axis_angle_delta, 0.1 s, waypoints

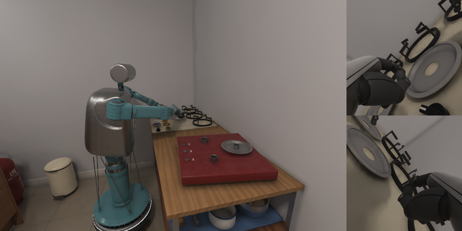R 607 238 45, 35 16 -92, 54 77 34, 0, tips 32 78 95, 29 110 122, 5 40 64. L 489 472 51, 32 12 -94, -93 -16 -33, 0, tips 33 -78 95, 29 -110 121, 5 -40 64. Base. Camera 262 -1159 529, 17 94 -29, 98 -19 -5

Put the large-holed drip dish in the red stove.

right position: 0.0 -0.1 0.0; rotation: 0.97 -0.22 0.09 0.1; thumb: 0.0 0.0 0.0; index: 0.1 0.0 0.0; middle: 0.0 0.0 0.0
left position: 0.0 0.0 0.1; rotation: 0.92 -0.37 0.07 0.1; thumb: 0.0 0.0 0.0; index: 0.0 -0.1 0.0; middle: 0.0 0.1 0.0
base: -0.1 2.0 0.1
